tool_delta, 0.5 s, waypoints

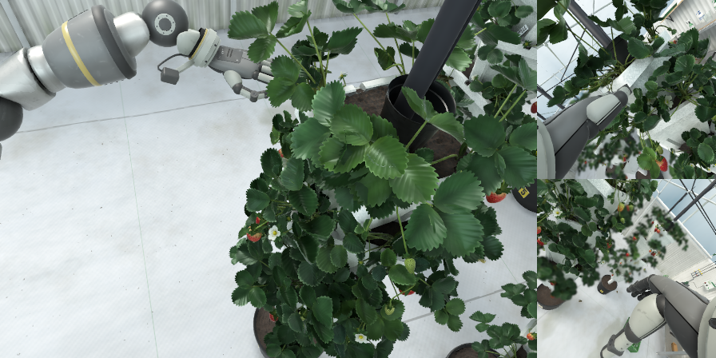R -1 516 -29, 0 100 0, 96 0 29, 81, tips 13 -10 103, 18 89 104, 3 90 105, -11 90 102, -24 88 86. L 20 510 526, 37 93 -5, -92 37 13, 36, tips 46 -76 57, 22 -121 81, 4 -128 85, -15 -122 82, -32 -104 71. Camera 644, 7 82 57, 100 -9 0

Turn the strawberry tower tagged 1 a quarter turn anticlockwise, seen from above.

R500499500 L522480510500500500500t500500501i500500500m500500500r500501500l500500500
